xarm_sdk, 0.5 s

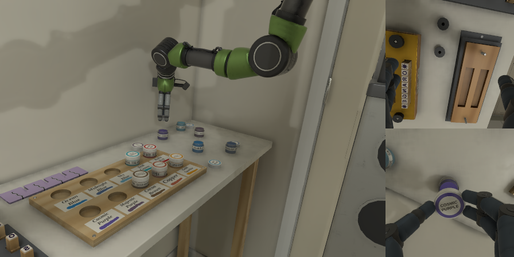R 552 -276 92, -1 1 -100, -58 82 1, 34, tips 0 -27 145, 12 24 147, -12 24 147. L 409 640 118, -7 -8 -99, -100 -5 7, 126, tips 0 75 145, 12 -74 147, -12 -74 147. Base. Camera -63 523 378, 49 -81 -31, -84 -54 8
right.set_servo_cartesian([551.5, -276.4, 92.5, 179.2, 0.2, -144.8])
right.set_gripper_position(230)
right.move_thumb(0.0, -27.3, 145.0)
right.move_index(11.5, 23.9, 146.7)
right.move_middle(-11.5, 23.8, 146.6)
left.set_servo_cartesian([408.8, 639.6, 118.4, 175.9, -4.6, -86.8])
left.set_gripper_position(850)
left.move_thumb(0.0, 75.2, 145.4)
left.move_index(11.5, -74.1, 146.5)
left.move_middle(-11.5, -74.1, 146.5)
base.move(0.0, 0.0, 0.0)

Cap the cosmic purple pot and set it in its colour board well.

right.set_servo_cartesian([552.4, -277.3, 47.3, 179.2, 0.1, -144.8])
right.set_gripper_position(132)
right.move_thumb(0.0, -16.5, 142.0)
right.move_index(11.5, 14.6, 144.7)
right.move_middle(-11.5, 15.7, 144.4)
left.set_servo_cartesian([409.0, 639.7, 118.4, 175.8, -4.6, -86.8])
base.move(0.1, 0.2, 0.0)
